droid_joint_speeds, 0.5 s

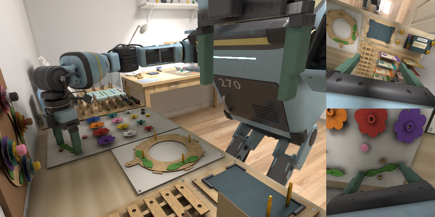R joints 121 18 -94 49 -87 86 -168, 680 -194 12, 0 0 -100, -32 95 0, 99. L joints 154 48 -99 99 -66 102 -128, 489 263 240, 0 0 -100, 0 100 0, 110. Torso joints 339. Base. Camera 713 424 298, -50 -80 -33, -83 55 -7

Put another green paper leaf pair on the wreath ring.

[0.14, 0.11, 0.04, 0.37, 0.04, 0.13, 0.31, 0.12, 0.00, 0.00, 0.00, 0.00, 0.00, 0.00, 0.00, 0.00, 0.000, 0.000, 0.000, 0.000]
